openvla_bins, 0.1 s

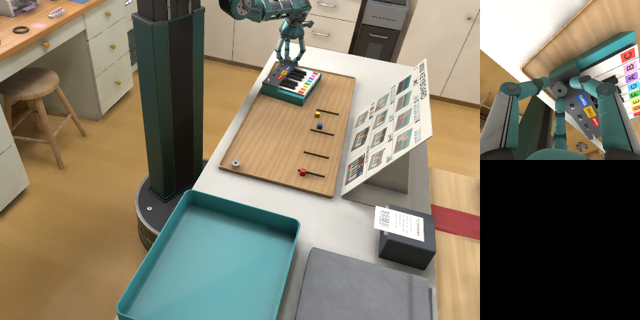R 190 -407 1594, -6 76 65, 6 65 -76, 39, tips 0 -28 152, 24 14 152, -25 14 153. Base. Camera 1575, 7 -75 -65

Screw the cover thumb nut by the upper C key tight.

128 128 128 132 96 100 68 128 128 128 128 128 128 128 128 128 128 128 128
